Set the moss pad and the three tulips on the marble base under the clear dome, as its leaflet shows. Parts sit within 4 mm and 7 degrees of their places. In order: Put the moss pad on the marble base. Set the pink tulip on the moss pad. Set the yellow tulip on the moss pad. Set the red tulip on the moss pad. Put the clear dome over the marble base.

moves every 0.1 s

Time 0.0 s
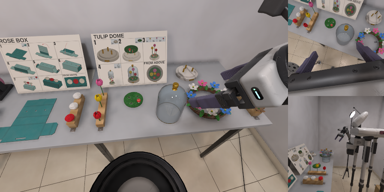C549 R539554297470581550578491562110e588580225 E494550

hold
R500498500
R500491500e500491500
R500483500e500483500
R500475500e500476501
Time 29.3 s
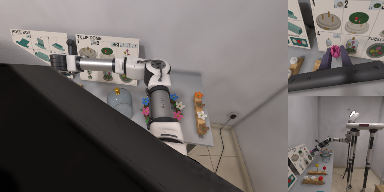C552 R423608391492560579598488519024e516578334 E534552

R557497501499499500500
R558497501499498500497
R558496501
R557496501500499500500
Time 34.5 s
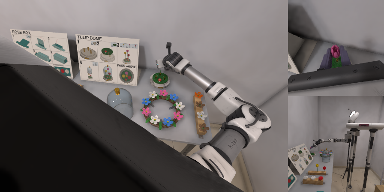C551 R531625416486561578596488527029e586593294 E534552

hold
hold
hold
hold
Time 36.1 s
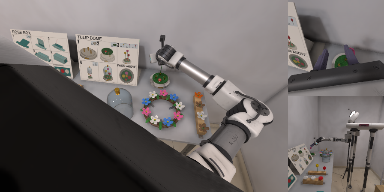C551 R518613411489561579597488523045e584587298 E534552

R447503483500506500500
R446505483501506500505
R446505483501506500500
R447505482500506500500
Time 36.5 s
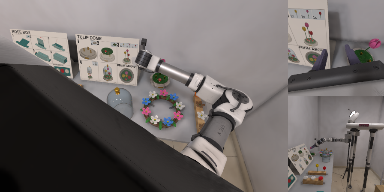C552 R497614404496560580598488514050e574588308 E534552

R447505482500506500500
R447506482500506500504
R446506483500505500500
R446505483500505500500e452499528
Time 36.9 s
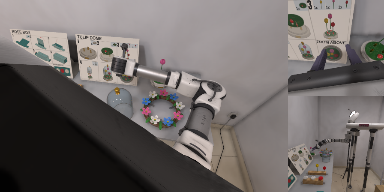C552 R476616397502560580599488506054e559590320 E534552

R446505482500506500500e451495526
R446505482501506500500e447480525
R446505482501506500500e446468522
R447504482501505500503e443462519
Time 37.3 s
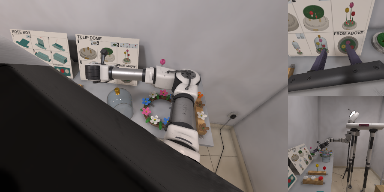C552 R454619390509559580599488498054e538584330 E534552

R447505481500505500500
R447506482500506500500
R447505482499506501500
R447505482500506501500
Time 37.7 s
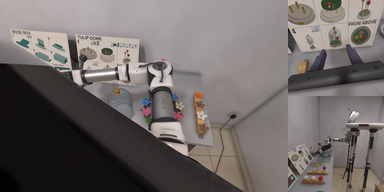C552 R433621382515559579599488490057e514580334 E534552

R447505481500505500500
R447505481500505500500
R448505482500505500500
R449505482501505500500
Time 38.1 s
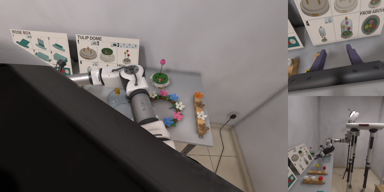C552 R412623375521559578598489482057e489582331 E534552

R453505484501505500500
R459504486500504501500
R467503488500503501500
R474502490500503500500
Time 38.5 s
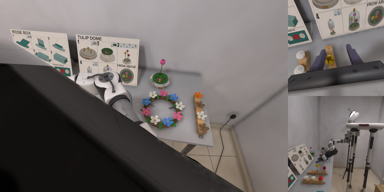C551 R395625370526559576597489476057e469584323 E534552

R481502493
R487501496500501500500
R493501498
hold
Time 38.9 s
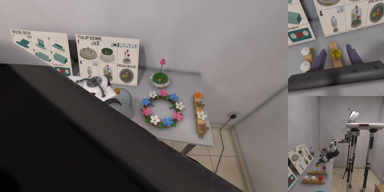C551 R389625368528559576596489474057e462584319 E534552

hold
hold
hold
R501504502500500500497
R501508504e499498500
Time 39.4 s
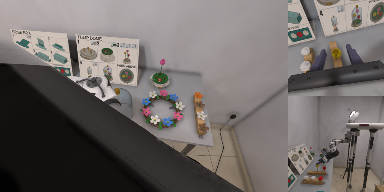C551 R389626368527559576596489474056e462584319 E534552

R502515506e500497500
R501518507501500500497e500497499
R502520507e499499499
R501519505500500501497e498497499
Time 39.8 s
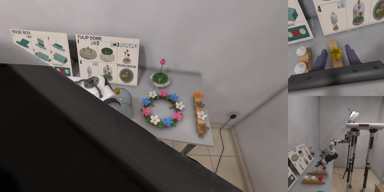C551 R390633371528558576596489474048e462583318 E534552

R500515502e499498499
R500510501500500500497
R500506500
R500502500500500500497
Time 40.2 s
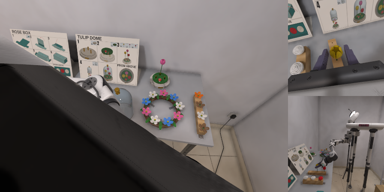C552 R390637371528558576596489474042e461583318 E534552

hold
R500500500500500500497
hold
R500500500500500500497
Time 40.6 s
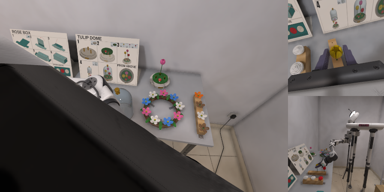C552 R390637371527558576596489474036e461583318 E534552

hold
R500500500500500500497
hold
R500500500500500500497
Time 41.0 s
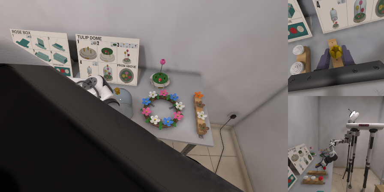C551 R390637371527558576596489474032e461583318 E534552

hold
hold
R500500500500500500497
hold
hold
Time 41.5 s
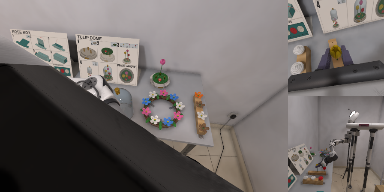C551 R390637371527559576596490474029e461583318 E534552

R501500500500500500497
hold
hold
R500494500499500499497
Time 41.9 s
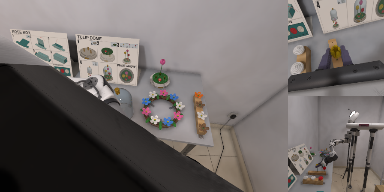C551 R390637371527559576596490474027e461583318 E534552

R500487500
R500476500
R502469500500500500497
R512463503
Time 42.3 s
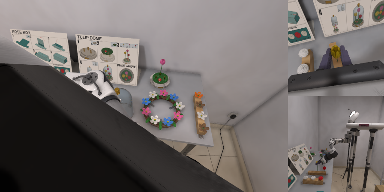C551 R390627371527559576596489474025e462579319 E534552

R525462505
R540468509500499500500e540467520
R549478511500499500497e551470521
R556488512500499500500e555478520
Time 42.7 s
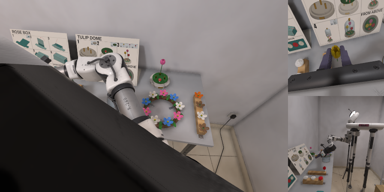C551 R407616374526559577596490475023e477568326 E534552

R557494512e558486517
R557496512500499500500e556486512
R557496512e557487508
R558496511500499499497e557490505
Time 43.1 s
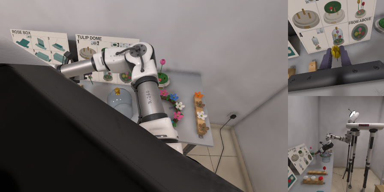C551 R430614379525558577597490477022e500562332 E534552

R558495512499499499500e558489501
R557495512499499500500e558489497
R557496512500499500500
R557496512
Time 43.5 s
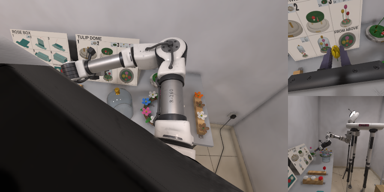C551 R453612383523559578597489479021e523558331 E534552

R557496512500499499500
R557496512e557497484
R557495511500499500500e556501481
R557496511500499500500
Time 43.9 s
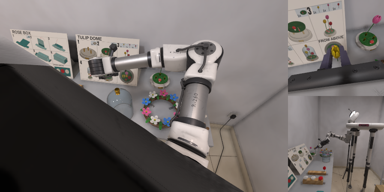C552 R475611388522559578598489481021e545556325 E534552

R557496512500498500500
R557496512
R558495512500499500500
R557496512500499500500
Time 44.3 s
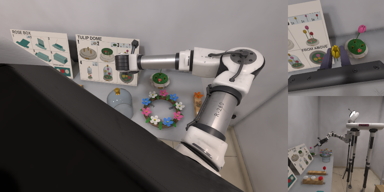C551 R498609392521559578598489483021e565555314 E534552

R557498514500498500500e536497467
R554503518e530500471
R550508522500499499500
R536517526
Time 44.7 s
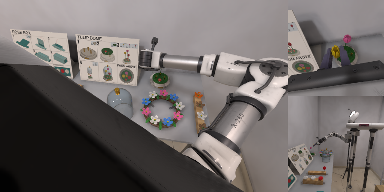C551 R519611400519559578598489484021e577555302 E534552

R521523527
R508526523e494509510
R503524517e493506510
R501518509
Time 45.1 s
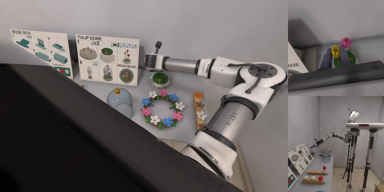C551 R523621409519559579598489485021e576560305 E534552

R500514504
hold
R500503500
hold
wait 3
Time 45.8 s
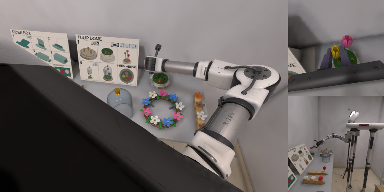C552 R523623409519559579598489484021e576563306 E534552

R502502500
R503503500
R503505500
R501505500
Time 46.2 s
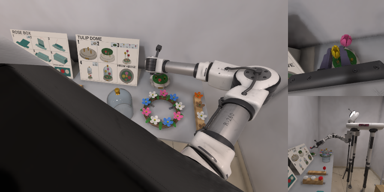C551 R524625409519559579598489484021e576564306 E534552

R500506500
R500506500
R500506500
R500505500
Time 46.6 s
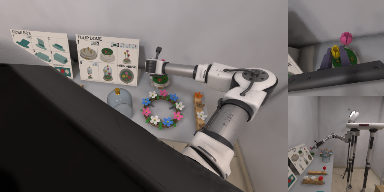C551 R524627409519559579598489484021e576565306 E534552

R500505500
R500505500
R500506500
R500506500
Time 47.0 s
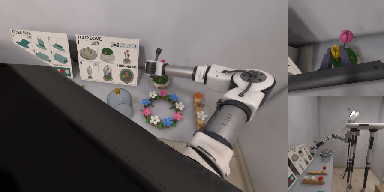C551 R524629409519559579598489484021e576567306 E534552

R500506500
R500506500
R499505500
R499504500
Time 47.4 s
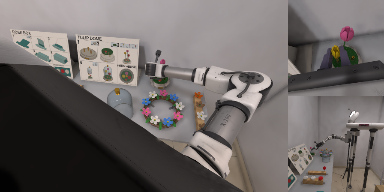C552 R524631409519559579598489484021e576569307 E534552

hold
hold
hold
R500500500500499500519
hold
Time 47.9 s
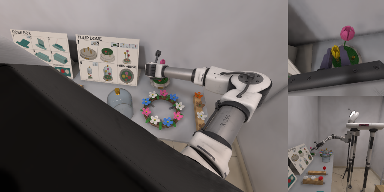C552 R524632409519559579598489485021e576569307 E534552

hold
hold
hold
hold
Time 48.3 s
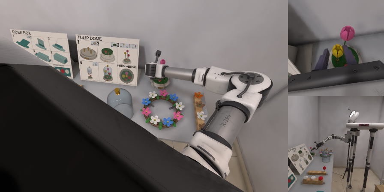C551 R524632409519559579598489485040e576569306 E534552

hold
hold
R500494500e499494500
R500488499e499489499
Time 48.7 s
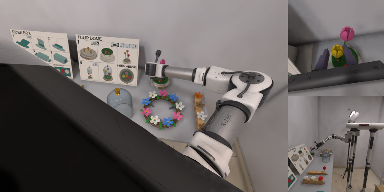C552 R524630409519559579598489485040e576568306 E534552

R499477498e500484497
R498470497e500479495
R492461495
R483457490500499500503
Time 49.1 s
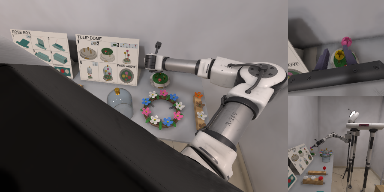C552 R521617407518559579598489485040e576560305 E534552

R469462485500498500500
R458473481500498500506e487482507
R450487478501497500500e481488514
R448497477501497500500e478494518
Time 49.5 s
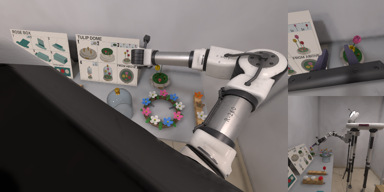C552 R505608399516558580599489489046e571553307 E534552

R447502477501497500500e477499520
R446503478500497500505e473501522
R446504478500497500500e469502523
R446504477501497500500e467503523
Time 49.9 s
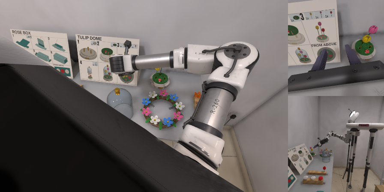C552 R484609390513558581599489493051e561553316 E534552

R447505477501497500500e465504522
R447504477501496500505e462504521
R447504477500497500500e460504520
R446504477500497500500e457505519
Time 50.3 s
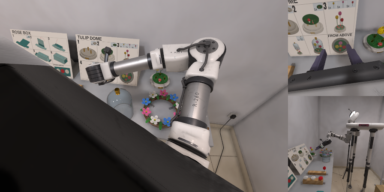C551 R462611381509557582599489497056e545554324 E534552

R446505477500497500500e455506517
R447505477501496501500e454506514
R447504476501496501500
R447504477501497500500
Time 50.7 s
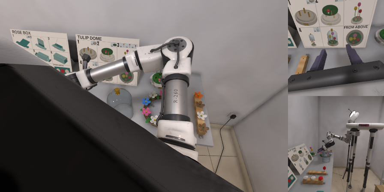C551 R441612372504556583599489502056e527557330 E534552

R446504477501497500500
R447505477500497500500
R447504476500496501500
R447504476501496501500
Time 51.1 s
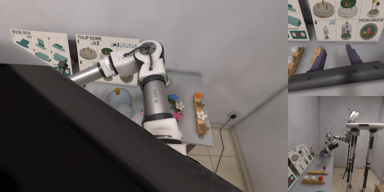C551 R420614363501555583599490506056e507560332 E534552

R447505476501496501500
R447506477501497500500
R449509478500497500500
R451514478500497500500
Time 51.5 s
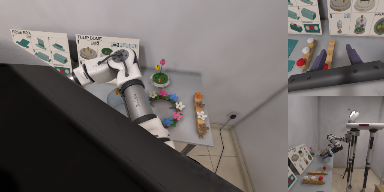C551 R399617354497555584599490510056e486565329 E534552

R459520481501497501500
R468525485501497501500
R480526491e479513492
R488525495
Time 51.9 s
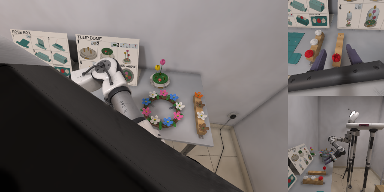C552 R387627348495554584599490513056e473571325 E534552

R494520497
R498514499
R499507500
hold
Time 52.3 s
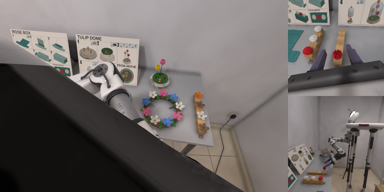C552 R386632348494554584599490513056e471574324 E534552

hold
hold
R500503501500500500497
R500508503
R500515506
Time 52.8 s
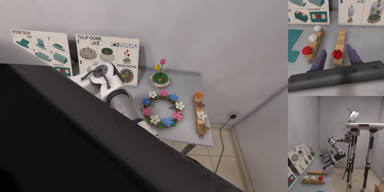C551 R386634349494554584599490513056e471575324 E534552

R500519507
R501520506
R501519504
R500515502
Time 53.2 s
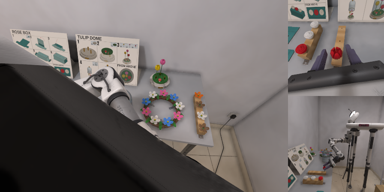C551 R386641351494554584599490513053e471579324 E534552

R500510501500499500497
R500505501
R500502500500500500497
hold
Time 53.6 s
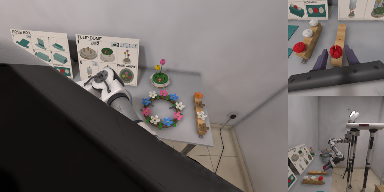C552 R386643351494554584599490513047e470581324 E534552

R500500500500500500497
hold
R501500500500500500497
hold
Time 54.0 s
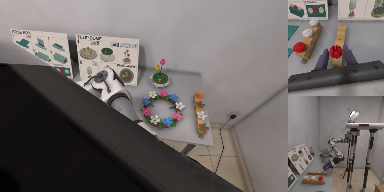C552 R386643351494554584599490513041e471581324 E534552

R500500500500500500497
hold
R500500500500500500497
hold
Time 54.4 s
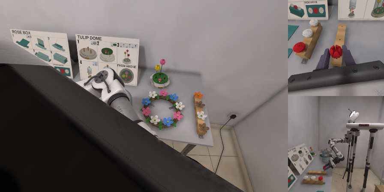C552 R386643351494554584599490513035e471581324 E534552

R500500500500500500497
hold
R500500500500500500497
hold
hold
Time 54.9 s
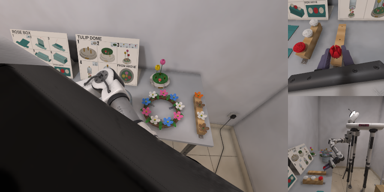C551 R386643351494554584599490513030e471581324 E534552

R500500500500500500497
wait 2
R500500500500500500497
hold
R500497500
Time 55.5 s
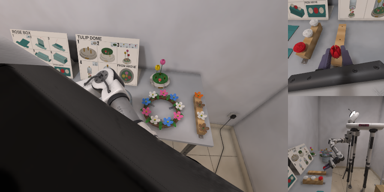C551 R386643351494554584599491514027e471581324 E534552

R500492500500500500497
R500482500
R500473500
R502462501
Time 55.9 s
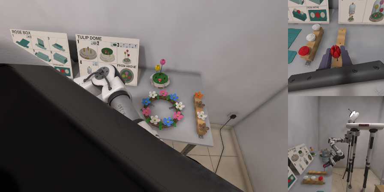C552 R386635351493554584599491514025e472577324 E534552

R505454502500500499497
R513449506
R523451509500500500500e528467508
R535460513
